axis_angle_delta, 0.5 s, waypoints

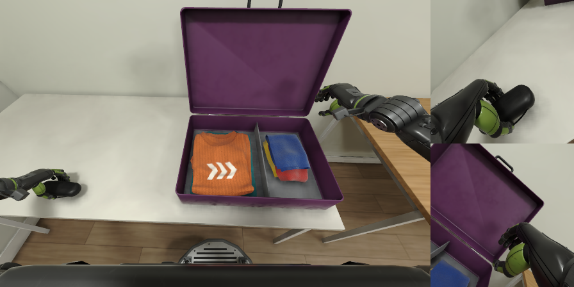R 553 -371 307, 47 2 -88, 88 8 47, 34, tips 15 22 125, 21 71 125, 4 71 125, -12 72 122, -27 73 109. L 355 625 54, -1 -1 -100, -99 11 1, 56, tips 16 -11 124, 21 -82 125, 4 -83 125, -12 -82 122, -27 -79 109. Base. Head 0 52. Camera 97 1 675, 62 0 -79, 0 -100 0

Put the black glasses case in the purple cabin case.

right position: 0.0 0.0 0.0; gripper: 3.4; thumb: 0.0 0.0 0.0; index: 0.0 0.0 0.0; middle: 0.0 0.0 0.0; ring: 0.0 0.0 0.0; little: 0.0 0.0 0.0
left position: 0.4 -2.7 7.3; rotation: 0.10 0.03 0.99 1.3; gripper: 4.2; thumb: 0.0 -1.4 -0.2; index: 0.0 0.8 -0.1; middle: 0.0 0.5 -0.1; ring: 0.0 0.3 0.0; little: 0.0 0.0 0.0
base: 0.0 0.0 0.0
head: -0.1 0.1
